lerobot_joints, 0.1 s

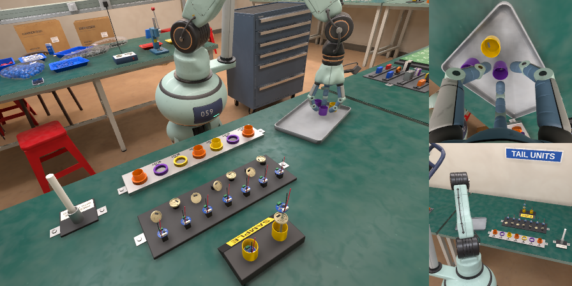R joints -31 31 103 -8 38 92, 408 258 36, 1 0 -100, 58 -82 0, 38, tips 0 -27 147, 24 14 147, -23 13 147. Torso joints 227. Base. Camera 853 -441 439, -72 40 -57, 54 84 -9
{"j1.pos": -30.8, "j2.pos": 30.8, "j3.pos": 102.5, "j4.pos": -8.2, "j5.pos": 38.0, "j6.pos": 91.5, "grip.pos": 27, "thumb_x.pos": 0.0, "thumb_y.pos": -27.0, "thumb_z.pos": 146.9, "index_x.pos": 23.7, "index_y.pos": 13.6, "index_z.pos": 146.9, "middle_x.pos": -23.3, "middle_y.pos": 13.3, "middle_z.pos": 146.7, "t1.pos": 226.7, "forward.pos": 0.0, "left.pos": 0.0, "turn_left.pos": 0.0}

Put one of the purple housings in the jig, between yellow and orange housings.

{"j1.pos": -30.9, "j2.pos": 31.1, "j3.pos": 102.7, "j4.pos": -8.3, "j5.pos": 37.5, "j6.pos": 91.7, "grip.pos": 27, "thumb_x.pos": 0.0, "thumb_y.pos": -27.9, "thumb_z.pos": 146.9, "index_x.pos": 24.2, "index_y.pos": 13.4, "index_z.pos": 146.9, "middle_x.pos": -23.4, "middle_y.pos": 13.2, "middle_z.pos": 146.7, "t1.pos": 226.7, "forward.pos": 0.1, "left.pos": 0.0, "turn_left.pos": 0.0}
